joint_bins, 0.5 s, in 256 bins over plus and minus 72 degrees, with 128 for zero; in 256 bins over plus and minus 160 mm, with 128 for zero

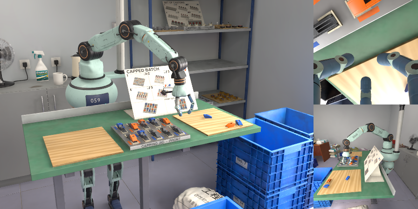R joints -27 59 60 0 50 -96, 594 327 87, 8 9 -99, -55 84 3, 41, tips 0 -29 146, 25 14 146, -25 14 146. Torso joints 311. Base. Camera 1967 -435 603, -87 39 -29, 41 91 -1

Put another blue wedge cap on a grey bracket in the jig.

110 140 107 126 131 145 73 128 128 128 128 128 128 128 128 128 128 128 128 128
